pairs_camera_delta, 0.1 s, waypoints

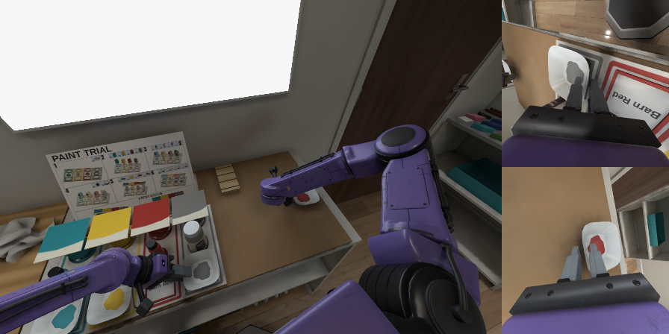R 165 113 786, 46 19 87, 78 -55 -30, 19. L -198 319 584, 56 44 70, -77 59 25, 16. Base. Camera 684, 0 -71 -70

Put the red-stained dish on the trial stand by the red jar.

R: position x=+7 y=+6 z=+8 rotation rx=+0.0 ry=+0.3 rz=+0.3 | L: position x=+0 y=+0 z=+0 rotation rx=-0.5 ry=+0.1 rz=+0.1 | base forward=+0 left=+0 turn_left=+0.0
